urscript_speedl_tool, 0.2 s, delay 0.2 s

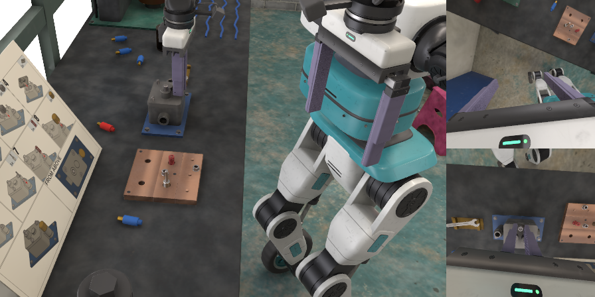R -70 640 1013, 0 100 0, -15 0 -99, 19. L 197 422 577, 0 100 0, -44 0 90, 128. Base. Camera 727, 4 63 78, 100 -6 0

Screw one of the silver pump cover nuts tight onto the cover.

speedl(in_tool([0.000, 0.001, -0.008, 0.00, -0.01, -2.07]), a=5) # right
rq_move(217) # right
speedl(in_tool([0.000, 0.000, 0.000, 0.00, 0.00, 0.00]), a=5) # left
rq_move(0) # left
set_base([0.000, 0.000, 0.00])
